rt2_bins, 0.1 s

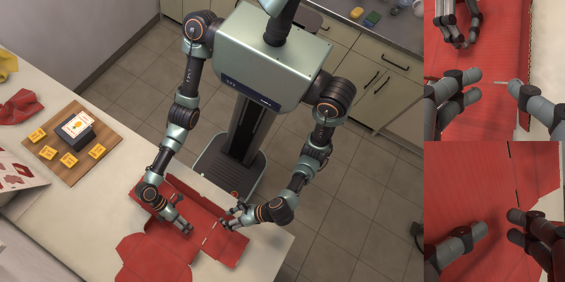R 550 35 26, 2 77 -64, 20 62 76, 19, tips 0 -15 143, 12 20 147, -12 20 147. L 448 149 113, 31 -59 -74, -94 -4 -35, 25, tips 0 22 146, 12 -21 147, -12 -21 147. Base. Camera 715 147 1244, -40 -17 -90, -53 84 8

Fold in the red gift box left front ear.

0 128 128 128 128 128 128 129 128 128 128 128 128 128 128 128 128 126 133 127 124 140 141 203 128 128 128 128 128 128 128 128 128 128 128 128
